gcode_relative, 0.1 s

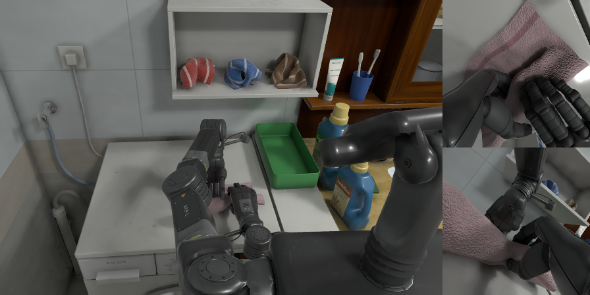R 515 145 42, 76 11 -64, 63 8 77, 17, tips 14 28 124, 21 62 125, 4 59 125, -13 56 122, -27 57 110. L 504 182 47, -89 -6 -45, -45 -3 89, 64, tips 15 -4 125, 21 -86 126, 4 -80 126, -12 -85 122, -28 -90 109. Base. Camera -252 249 786, 81 -7 -58, -6 -100 3

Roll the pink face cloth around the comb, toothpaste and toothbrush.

T1 G91 G1 X0.0 Y0.0 Z0.0 A0.0 B0.0 C0.0 S1.6
T2 G91 G1 X0.0 Y0.2 Z0.7 A0.0 B-0.4 C0.0 S80.8
T2 M100 (index) 0.0 -0.9 -0.2
T2 M100 (middle) -0.4 -2.4 -0.6
T2 M100 (ring) 0.0 -1.5 -0.3
